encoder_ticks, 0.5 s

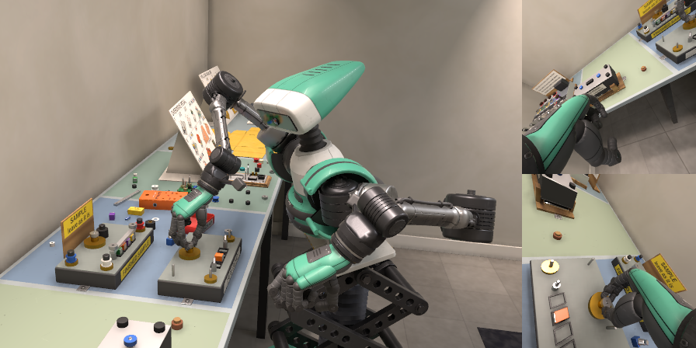R joints 147 8 -110 112 83 -58 88, 447 127 77, 0 0 -100, 92 38 0, 11, tips 11 33 124, 25 58 126, 6 60 125, -10 41 57, -22 41 51. L joints 96 136 -63 105 126 -74 -36, 283 580 167, 1 0 -100, -99 16 -1, 23, tips 16 -20 107, 17 -73 108, 6 -43 74, -10 -40 66, -22 -39 60. Torso joints 114. Base. Camera 509 1290 663, -19 -93 -33, -98 18 5
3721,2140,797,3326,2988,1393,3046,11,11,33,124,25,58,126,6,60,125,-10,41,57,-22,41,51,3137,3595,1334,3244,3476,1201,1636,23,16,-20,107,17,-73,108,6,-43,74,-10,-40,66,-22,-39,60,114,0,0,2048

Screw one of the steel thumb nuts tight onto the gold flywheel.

3720,2139,799,3322,2992,1391,3043,15,11,30,124,26,61,126,6,62,125,-10,41,56,-21,41,51,3137,3595,1334,3244,3476,1201,1636,23,16,-20,107,16,-74,108,6,-44,74,-10,-40,66,-21,-39,60,114,0,0,2048
